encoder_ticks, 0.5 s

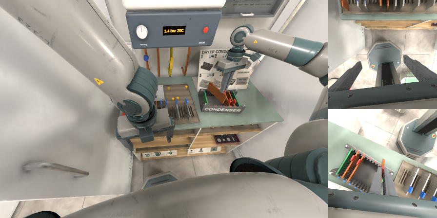R joints 93 67 -89 106 -82 103 32, 498 -447 204, -21 -2 -98, -13 99 1, 6. L joints 147 -5 -122 142 -60 29 -69, 280 -3 233, 0 0 -100, 0 -100 0, 128. Torso joints 755. Camera 127 -20 632, 59 -13 -80, -22 -97 0
3101,2815,1038,3251,1121,3222,2408,6,3722,1994,662,3664,1361,2381,1267,128,755

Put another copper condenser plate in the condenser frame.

3070,2860,1040,3113,1113,3194,2501,0,3722,1995,661,3665,1360,2381,1267,128,755
